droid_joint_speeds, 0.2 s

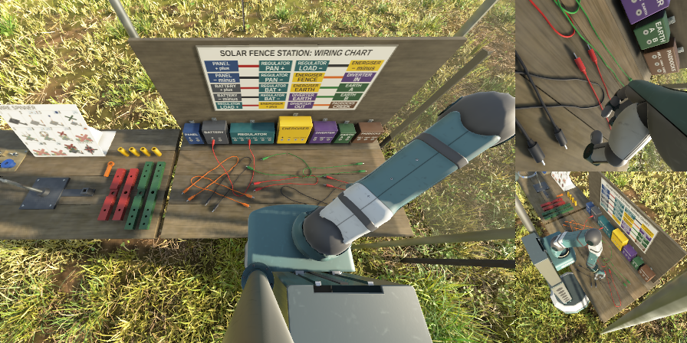R joints 54 45 144 -39 -50, 242 -280 87, -34 -32 -88, 93 -24 -27, 16, tips 17 25 106, 17 68 107, 6 44 74. Torso joints 788. Base. Head 0 64. Camera 2 173 899, 44 0 -90, 0 -100 0

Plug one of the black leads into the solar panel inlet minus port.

[0.15, 0.34, 0.13, -0.84, 0.03, 0.84, 0.000, 0.000, 0.000, 0.000, 0.000, 0.000, 0.000, 0.000, 0.000, 0.000, 0.000, 0.000, 0.00, 0.00, 0.00]
